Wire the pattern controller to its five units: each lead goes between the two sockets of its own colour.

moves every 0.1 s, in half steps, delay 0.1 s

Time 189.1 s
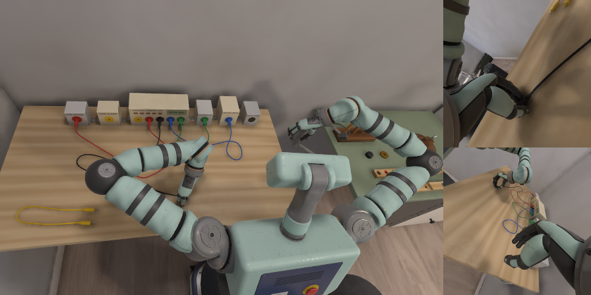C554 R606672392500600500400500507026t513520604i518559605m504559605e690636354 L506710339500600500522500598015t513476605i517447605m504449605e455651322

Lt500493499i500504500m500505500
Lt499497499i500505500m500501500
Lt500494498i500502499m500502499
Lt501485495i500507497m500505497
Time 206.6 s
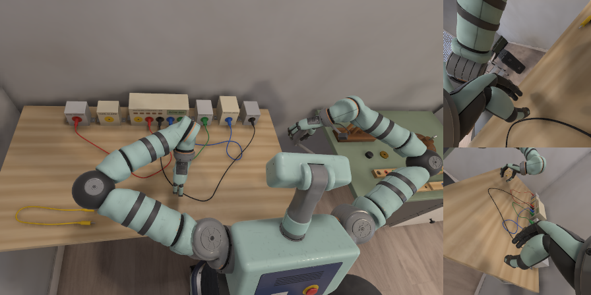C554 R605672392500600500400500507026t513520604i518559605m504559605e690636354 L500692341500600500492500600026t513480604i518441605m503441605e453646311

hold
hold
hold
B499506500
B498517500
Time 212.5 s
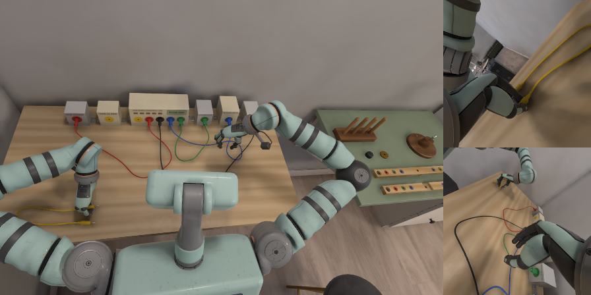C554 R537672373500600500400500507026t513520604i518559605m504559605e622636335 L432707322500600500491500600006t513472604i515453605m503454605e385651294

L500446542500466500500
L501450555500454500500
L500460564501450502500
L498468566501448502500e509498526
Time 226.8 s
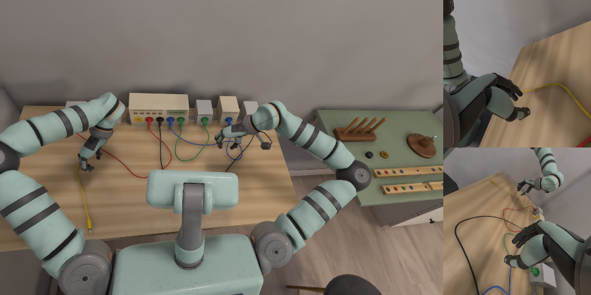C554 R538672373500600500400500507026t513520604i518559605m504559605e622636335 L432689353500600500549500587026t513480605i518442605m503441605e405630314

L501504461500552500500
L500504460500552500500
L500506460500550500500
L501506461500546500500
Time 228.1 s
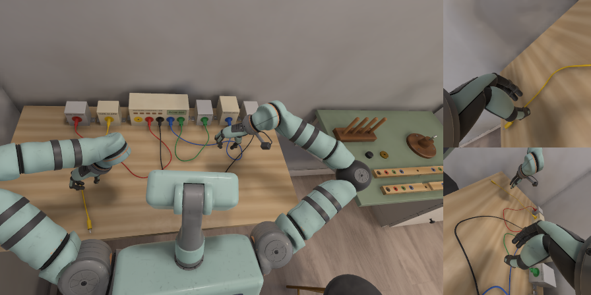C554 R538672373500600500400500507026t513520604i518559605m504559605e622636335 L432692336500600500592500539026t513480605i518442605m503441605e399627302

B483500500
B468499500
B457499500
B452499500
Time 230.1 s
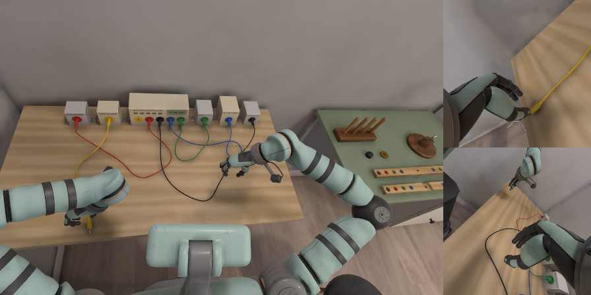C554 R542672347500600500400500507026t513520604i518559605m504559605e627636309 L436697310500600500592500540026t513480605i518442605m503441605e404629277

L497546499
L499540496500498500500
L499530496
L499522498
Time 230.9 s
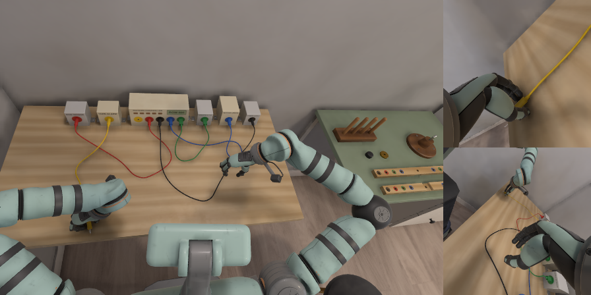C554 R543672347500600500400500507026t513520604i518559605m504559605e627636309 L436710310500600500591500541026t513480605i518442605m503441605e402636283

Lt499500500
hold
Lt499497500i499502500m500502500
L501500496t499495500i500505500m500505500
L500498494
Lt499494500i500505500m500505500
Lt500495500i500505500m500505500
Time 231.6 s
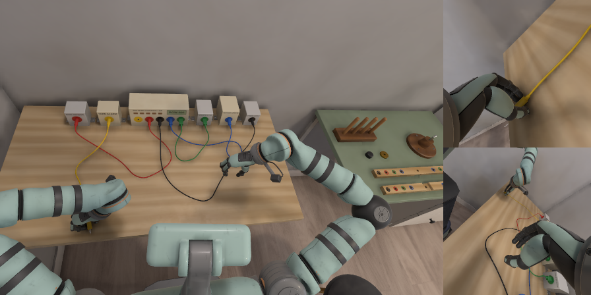C554 R543672347500600500400500507026t513520604i518559605m504559605e627636309 L436710310500600500591500541019t513478605i518445605m503445605e402636283

Lt500494500i500505500m500505500
Lt500493499i500505500m500505500
Lt500493499i500505500m500505500
Lt500498499i500503500m500503500
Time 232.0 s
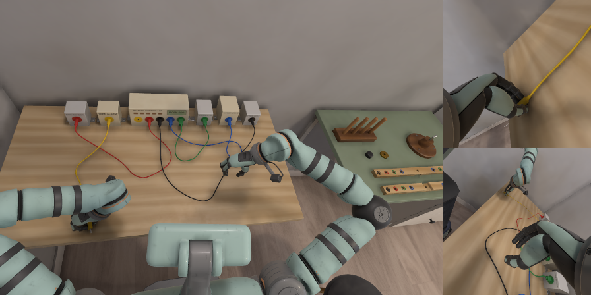C554 R543672347500600500400500507026t513520604i518559605m504559605e627636309 L436710310500600500591500541010t513474605i518451606m503451605e402636283

Lt501489497i499506498m501502499
Lt502480493i499511495m501505497
Lt503473489i499515493m501507496
hold
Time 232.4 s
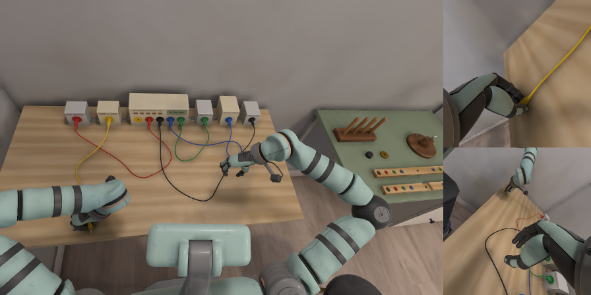C554 R542672347500600500400500507026t513520604i518559605m504559605e627636309 L436710310500600500591500541008t513473605i518453606m504452605e402636283

Li498515493m500508496
hold
hold
hold
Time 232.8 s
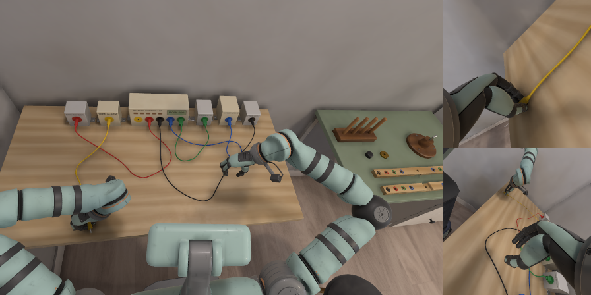C554 R542672347500600500400500507026t513520604i518559605m504559605e627636309 L436710310500600500591500541006t513472605i516453605m504453605e402636283

hold
L499490498
L502478499
L504460505500492500500
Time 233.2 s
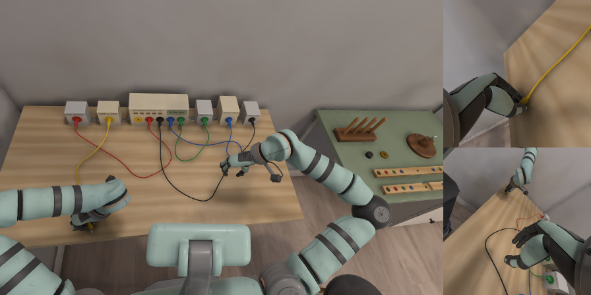C554 R542672347500600500400500507026t513520604i518559605m504559605e627636309 L436709310500600500591500541006t513472605i514453605m503453604e402636282

L506446511500484500500
L509442518500470500500t501475489i503517492m500506497
L511444526500458500500
L513454529501452502500
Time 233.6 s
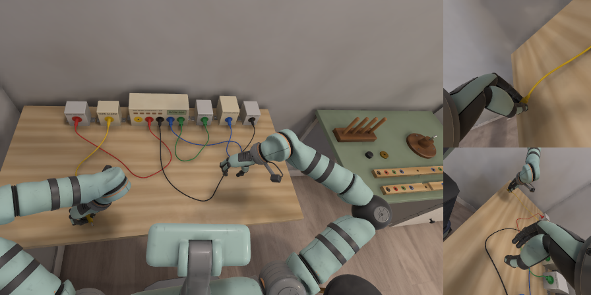C554 R542672347500600500400500507026t513520604i518559605m504559605e627636309 L437699313500600500585500553006t513472605i513453605m503454604e404631281

L513464531501450502500
L513472531500452500500
L513478531502452499500
L514482533502450499500
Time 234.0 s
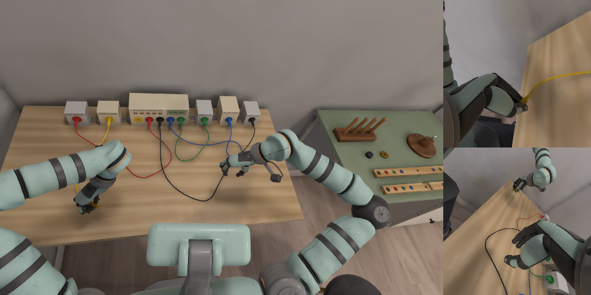C554 R542672347500600500400500507026t513520604i518559605m504559605e627636309 L440691320500600500560500580006t513472605i513453605m502454604e409630286

L514486533500450500500
L514488533501452502500t500475489m501505498
L514490533501452502500
L515492535502450499500
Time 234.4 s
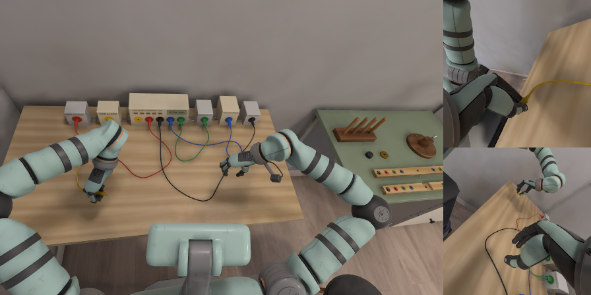C554 R542672347500600500400500507026t513520604i518559605m504559605e627636309 L443688328499600500525500597006t513472605i514453605m503454604e411632292

L515492535502450499500
L515492535502454499500
L517494534502458499500
L514496527500470500500
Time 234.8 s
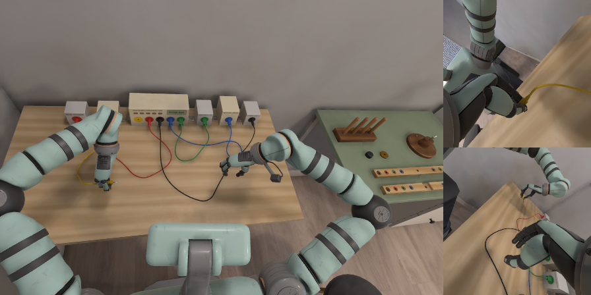C554 R542672347500600500400500507026t513520604i518559605m504559605e627636309 L447686337499600500487500599006t512471605i514453605m503453605e413637297

L509496518500484500500
L505496509502492499500
hold
hold
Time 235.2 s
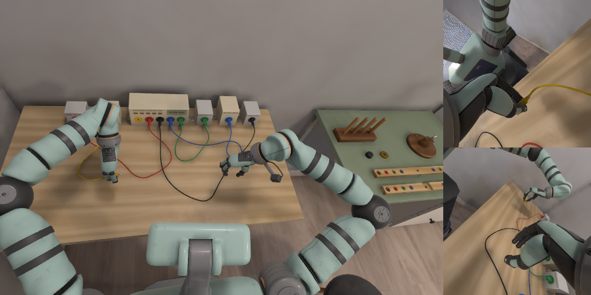C554 R542672347500600500400500507026t513520604i518559605m504559605e627636309 L449686342499600500471500596006t511471605i514453605m503453605e414640300

hold
B503500500
B513500500
B527500500
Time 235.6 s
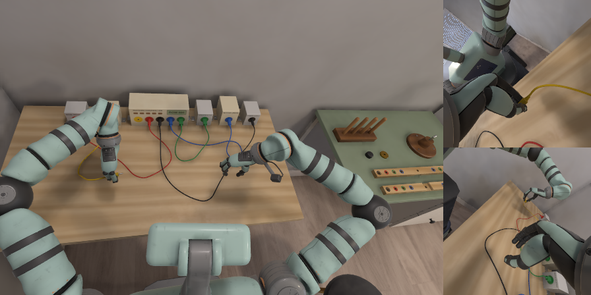C554 R542672347500600500400500507026t513520604i518559605m504559605e627636309 L449685342500600501471499596006t511471605i514453605m503453605e414640300

B538501500
B543501500
B542500500
B536500500
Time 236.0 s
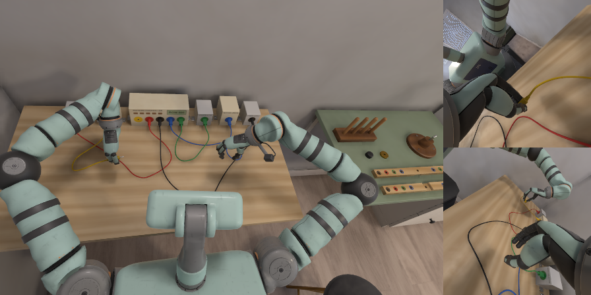C554 R539673366500600499400500507026t513520604i518559605m504559605e624636324 L445687360500600500471500596006t511471605i514453605m503453605e412640315

B524500500
B511500500
L500494489t500475490i503518492
hold
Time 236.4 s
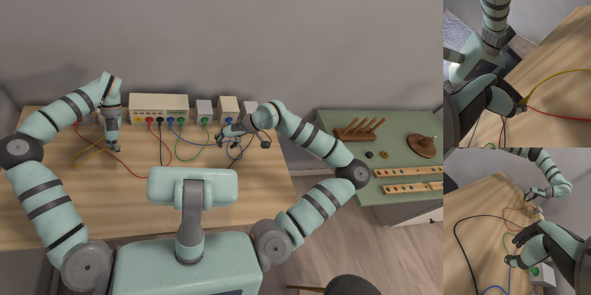C554 R538672374500600500400500507026t513520604i518559605m504559605e623636335 L444686368500600500471500596006t511471605i514453605m503453605e409640325

hold
Lt502475489i502516492
hold
Lt505474489i502514493m501508496
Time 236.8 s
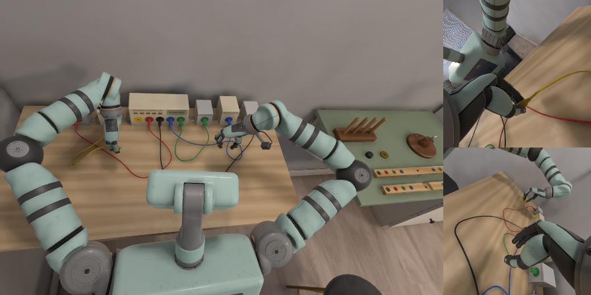C554 R538672373500600500400500507026t513520604i518559605m504559605e622636335 L444686368500600500471500596006t507472605i515455604m503451605e409640326

hold
Lt507475490i501513495m501509496
Li498508497m500510495
Li497506498m500511495
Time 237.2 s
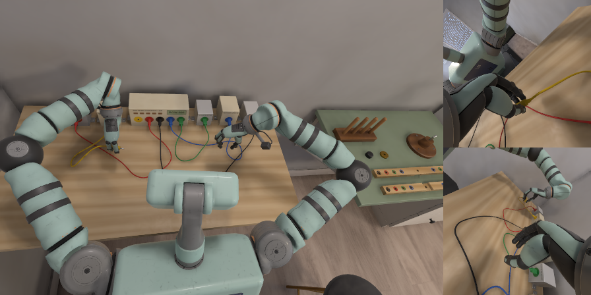C554 R538672373500600500400500507026t513520604i518559605m504559605e622636335 L444686368500600500471500596006t508472604i520456604m504450606e409640326

L503498503500492500500
L506498511500484500500t507475489i498511495m501509496
L511500517500470500500i498513494
L515504524500456500500
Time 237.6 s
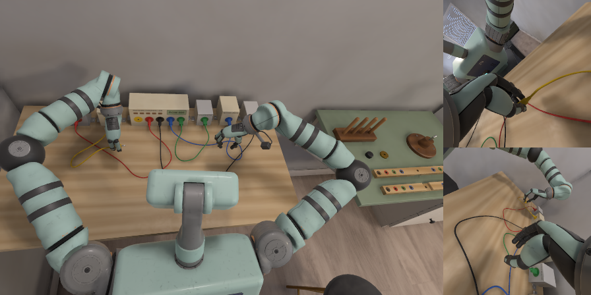C554 R538672373500600500400500507026t513520604i518559605m504559605e622636335 L445686370499600500463500593006t511470604i519453606m503451606e409641326

L516504528500448500500
L516502528502444499500t505477490i499516493m500510495
L518502526502444499500
L518504526500444500500
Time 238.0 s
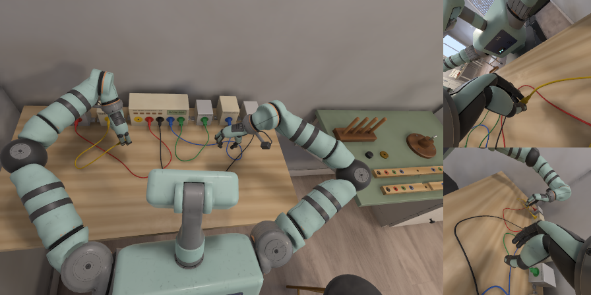C554 R538672373500600500400500507026t513520604i518559605m504559605e622636335 L449687377499600500429500570006t512470604i517452606m502451605e408647328

L518506526500444500500i500517492m501508496
L516506526502444499500
L515508529502444499500m502507497
L515512529502444499500
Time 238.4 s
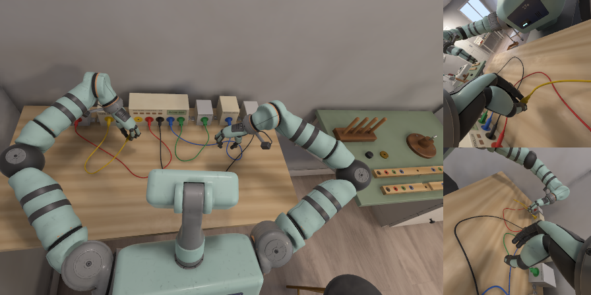C554 R538672373500600500400500507026t513520604i518559605m504559605e622636335 L453689383499600499406499534006t512470604i516452605m502452605e405652327

L516516533502444499500
L514520538502446499500
L510530539500456500500t503477490m501509496
L506536540502470499500
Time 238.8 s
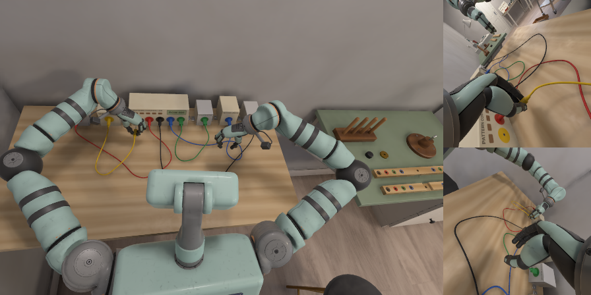C554 R538672373500600500400500507026t513520604i518559605m504559605e622636335 L456694391500600499400500493006t512470604i516452605m503452605e403656327

L501532532502484499500
L499522520
L499510509
hold
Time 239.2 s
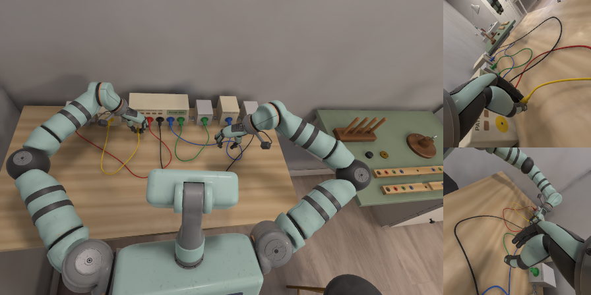C554 R538672373500600500400500507026t513520604i518559605m504559605e622636335 L457700398500600499401500483006t512470604i516452605m503452605e405660329

hold
L501498496
hold
hold
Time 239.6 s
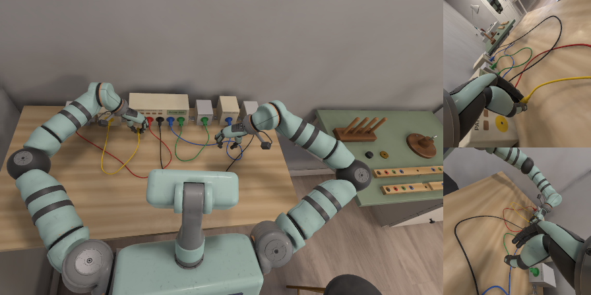C554 R538672373500600500400500507026t513520604i518559605m504559605e622636335 L457701398500600499401500483006t512470604i516452605m503452605e405660330

L499496498
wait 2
L499496504
L498496513500502500500
L497498520500504500500
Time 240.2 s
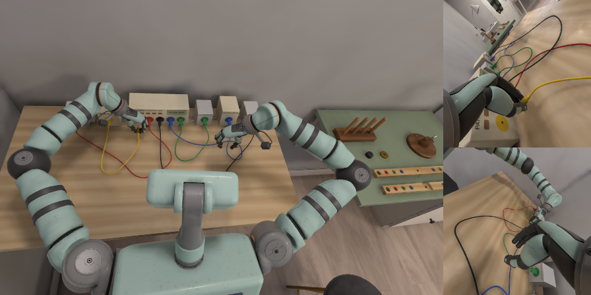C554 R538672373500600500400500507026t513520604i518559605m504559605e622636335 L456701399500600499401500483006t512470604i516452605m503452605e405660330

L495498523501506502500
L496496518
L498496511502502499500
L499496509
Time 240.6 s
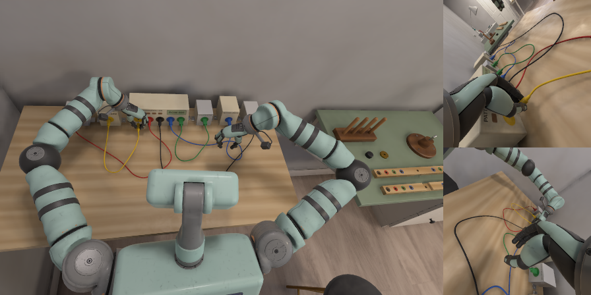C554 R538672373500600500400500507026t513520604i518559605m504559605e622636335 L455701404500600499401500486006t512470604i516452605m503452605e410660334

L498498507
L498498505
L499496504
L499496504501502502500
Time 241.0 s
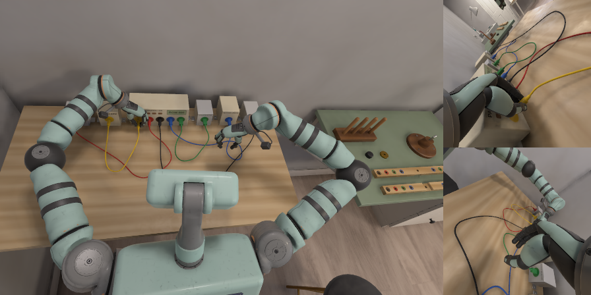C554 R538672373500600500400500507026t513520604i518559605m504559605e622636335 L455701406500600500401500487006t512470604i516452605m503452605e412660336

L499496503
L500498500500502500500
L500498500
hold
